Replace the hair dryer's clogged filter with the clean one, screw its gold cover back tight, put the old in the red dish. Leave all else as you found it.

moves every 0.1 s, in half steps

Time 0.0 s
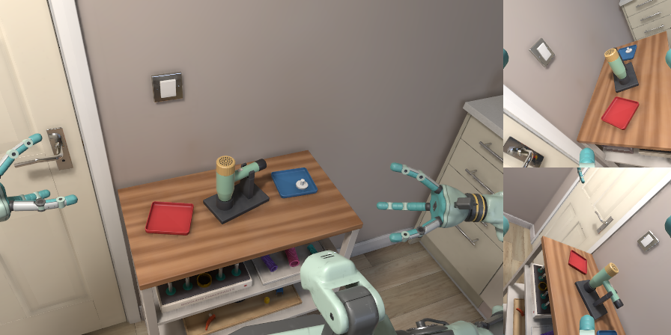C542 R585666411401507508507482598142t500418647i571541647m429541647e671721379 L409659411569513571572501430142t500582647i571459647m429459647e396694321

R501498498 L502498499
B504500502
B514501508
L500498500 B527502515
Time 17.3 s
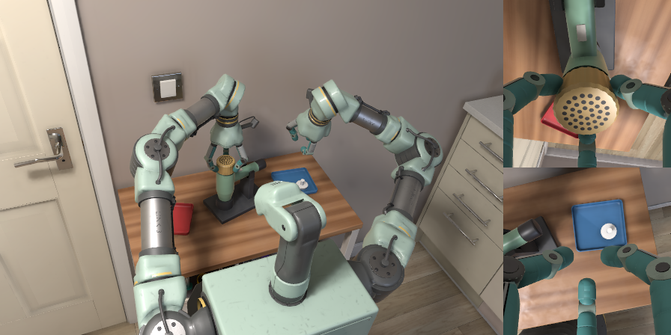C542 R550694499489588546592527470030t500477646i520511647m480511647e618674463 L495710488500600500593500463048t500531646i528484646m472484646e458658427

L499496498500352500500
L499496498500352500500
L499496498500352500500
L499496498500354500500
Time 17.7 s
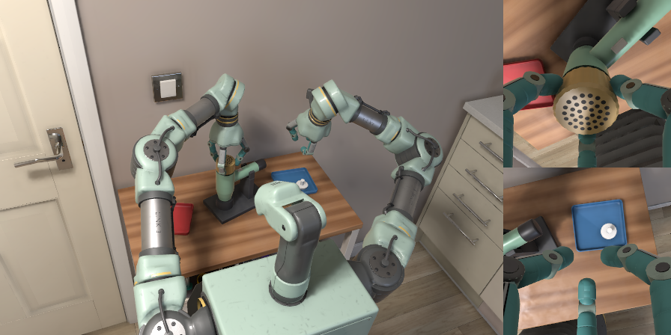C542 R550694499489588546592527470030t500477646i520511647m480511647e618674463 L495710488500600500590500543048t500531646i528484646m472484646e458659428

L499498498500354500500e504518507
L499498498500354500500
L497498497500352500500
L497496495500352500500
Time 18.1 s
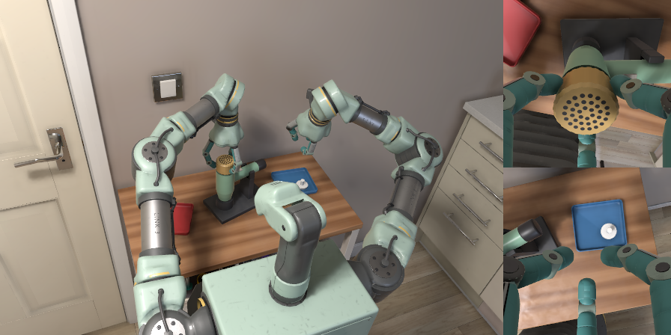C542 R550694499489588546592527470030t500477646i520511647m480511647e618674463 L495710488500600500530500595048t500531646i528484646m472484646e458661428

L497498495500352500500
L497498495500352500500
L497498495498352499500
L497496495500352500500e504520507
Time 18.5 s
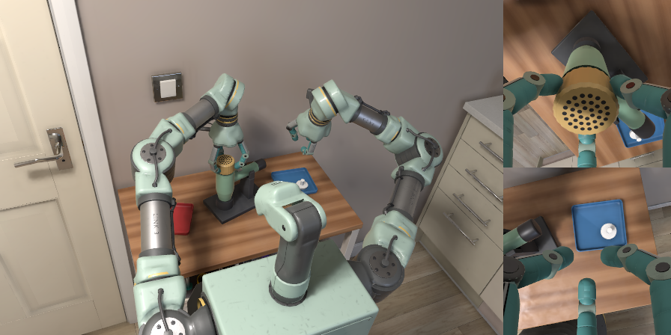C542 R550694499489588546592527470030t500477646i520511647m480511647e618674463 L495710488500600500450500587048t500531646i528483646m472484646e457663429

L497498495500352500500
L497498495500354500500
L497498495500354500500
L499496496500354500500
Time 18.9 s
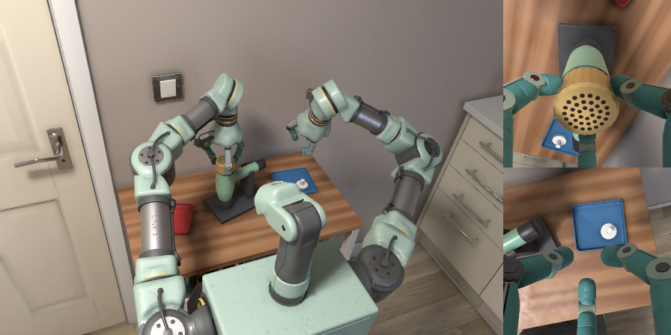C542 R550694499489588546592527470030t500477646i520511647m480511647e618674463 L494710488500600500403500523048t500531646i528483646m472484646e457665430

L499496496500352500500
L500496494501352498500
L500498494501352498500
L500498494500352500500e506526508
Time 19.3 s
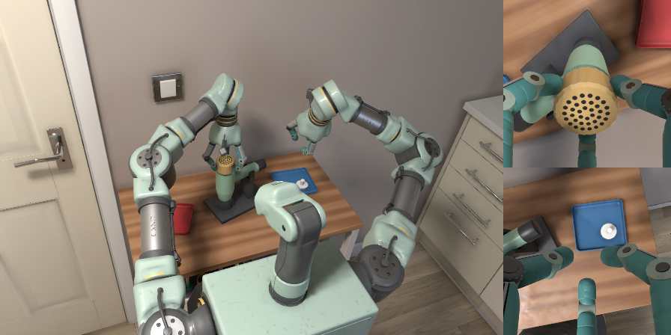C542 R550694499489588546592527470030t500477646i520511647m480511647e618674463 L494709488500600500417501444048t500531646i528483646m472484646e456668430

L499498496500354500500
L501498496500364500500
L501496496500380500500
L499496496500410500500
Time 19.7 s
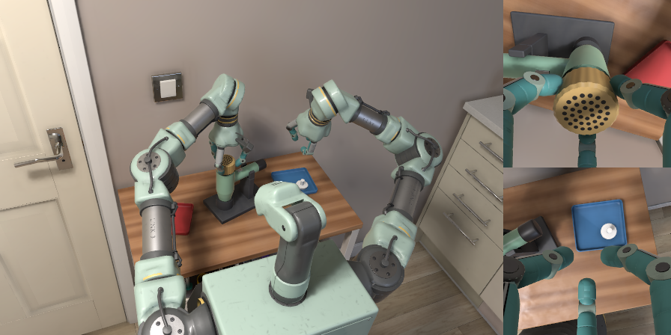C542 R550694499489588546592527470030t500477646i520511647m480511647e618674463 L495709487500600500477500403048t500531646i528483646m472484646e457671431

L499494496500446500500
L499492496
L499490496
L499490496
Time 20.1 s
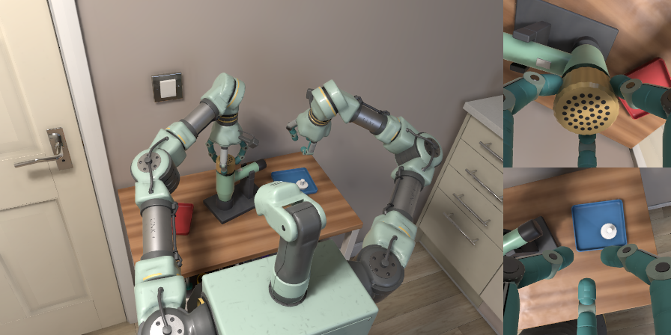C542 R550694499489588546592527470030t500477646i520511647m480511647e618674463 L495709487500600500493500400048t500531646i528483646m472484646e457672431

hold
hold
hold
R487498494498500499500e489490503 L499480498
R471498492494500498500e475482508 L497464495
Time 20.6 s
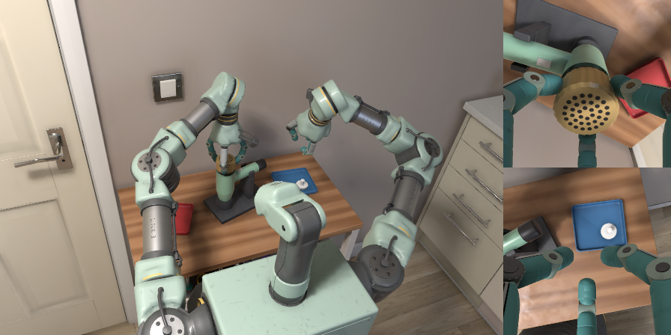C542 R549694499489589545592527470030t500477646i520511647m480511647e618674463 L495708487500600500493500400048t500531646i528483646m472484646e458671431

R445496487490500497500e452474516 L490448483506504500500
R424496484486498498500e429478524 L480444468515508500500
R400496479485496500500e409484531 L464444449525512500500
R383498475487496503500 L452448433532514503500
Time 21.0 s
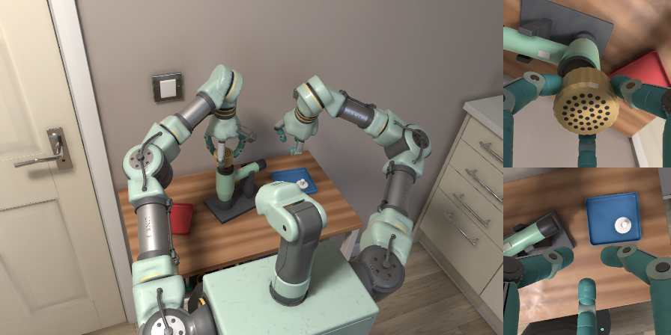C542 R539694497490591539592524469030t500477646i520511647m480511647e608669466 L492700484500600506490506401048t500531646i528483646m472484646e451667429

R371500471486496505500 L442452416539518502500
R367504470482496504500 L436454406542520505500
R369506471476496498500 L431454396542522507500
R374510474467496491500 L426452389537522510500
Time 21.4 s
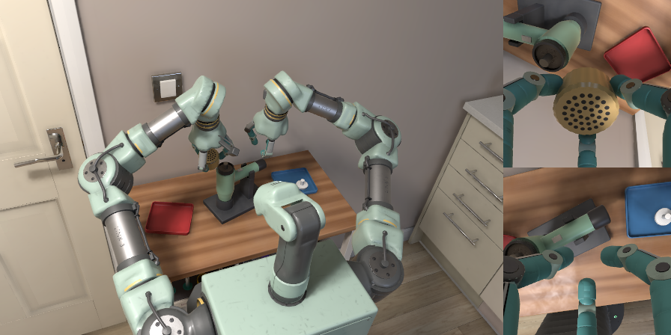C542 R518695493488595530592522469030t500477646i520511647m480511647e589667471 L482692471500596529479528406048t500531646i528483646m472484646e431668420

R388512478464498486500 L423454386524522513500
R403514482465498484500 L420456383510522515500
R423514485469498485500 L420458383499522518500
R439514488475498487500 L422462384492522521500
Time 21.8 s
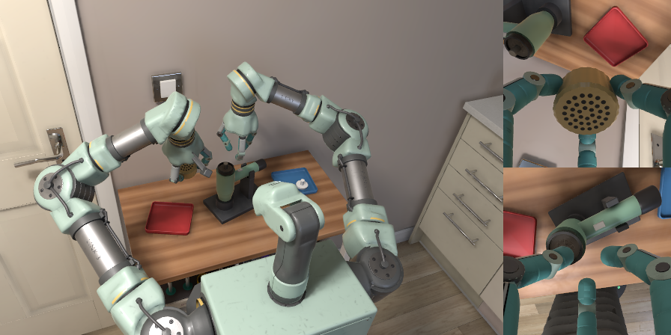C542 R501698489496599510594507467030t500477646i520511647m480511647e569664470 L469685453497592539465536413048t500531646i528483646m472484646e415664407

R457512490482498491500 L424466388492522521500
R471510492487500494500 L427472393495520519500
R485506494492500498500e466510497 L436478406500516516500e448488418
R495502497496500499500 L447486419503514513500
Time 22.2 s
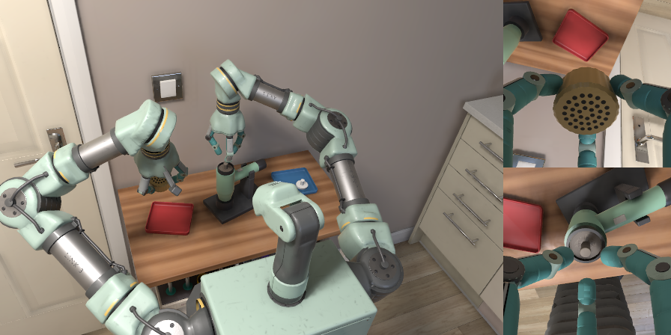C542 R495700488500600501594500467030t500477646i520511647m480511647e559663469 L456680436491592538452529417048t500531646i528483646m472484646e405658391

R499500498 L462492440504510509500
L474494458504508507500
L486496475
hold
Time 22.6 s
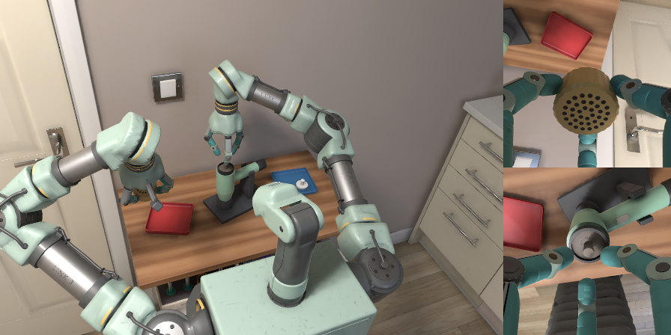C542 R494700488500600500594500467030t500477646i520511647m480511647e558664469 L450679428489591541447529421048t500531646i528483646m472484646e400659383

hold
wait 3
R504498499 L504496499
R506498500 L506496502
Li474515488m526513488
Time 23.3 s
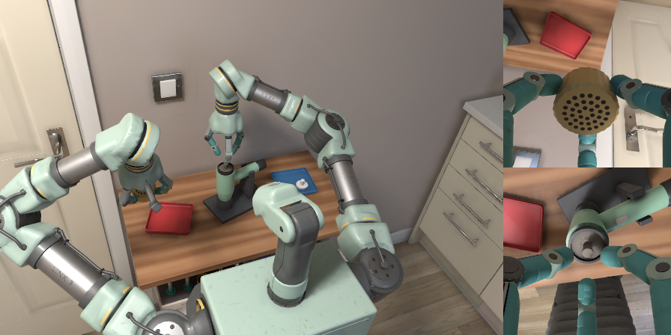C542 R495700488500600500594500467030t500477646i520511647m480511647e559664469 L450679428489591541446529421048t500531646i528483646m472484646e400659383

hold
hold
hold
R503508497
R502518494
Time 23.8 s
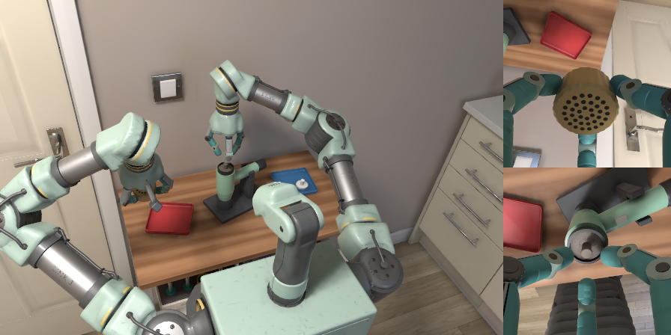C542 R495701488500600500594500467030t500477646i520511647m480511647e559664469 L451679428489591541446529421048t500531646i528483646m472484646e400659383

R502532494
R502540494t500504500i496498500m504498500
R501538496
R503530497t500504500i496497500m504497500
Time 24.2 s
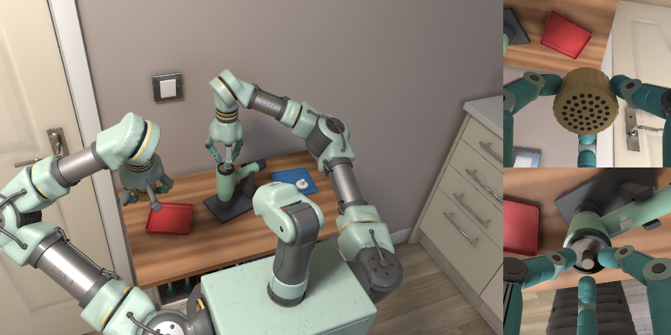C542 R495707487500600500594500467023t500481646i517510647m483510647e560669470 L451679428489591541446529421048t500531646i528483646m472484646e400659383

R503518497t500504500i496497500m504497500
Rt500504500i496497500m504497500
R502500499500502500500t500504500i495498500m505498500
R502498499t500504500i495498500m505498500
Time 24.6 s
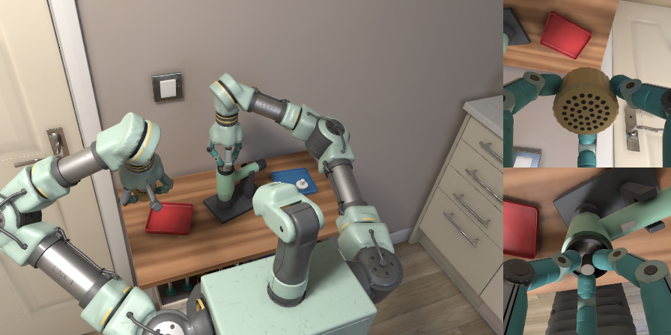C542 R495709487500600500594500467012t500486646i512507647m488507647e560671471 L451679428489591541446529421048t500531646i528483646m472484646e400659383

Rt500504500i495498500m505498500
Rt500504500i499499499m501499499
Rt500503499i495497497m505497497
Rt500508495i488493492m512493492
R502496499500488500500t500513492i481489488m519489488
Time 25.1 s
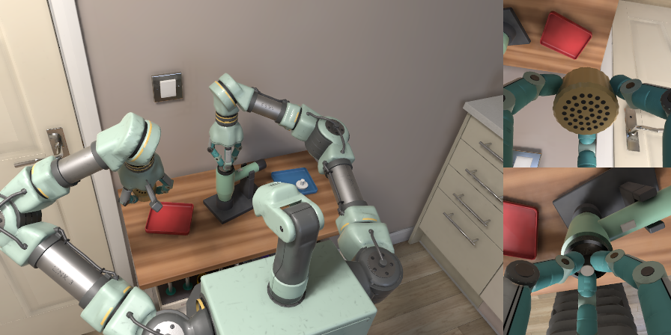C542 R495709487501600500594500466007t500488646i510506646m490506646e560671471 L451679428489591541446529421048t500531646i528483646m472484646e400659383

R502494499500474500500t500513492i481489487m519489487
R503492497500452500500m518490488
R503490497499436502500i482490488
R503490497499424502500
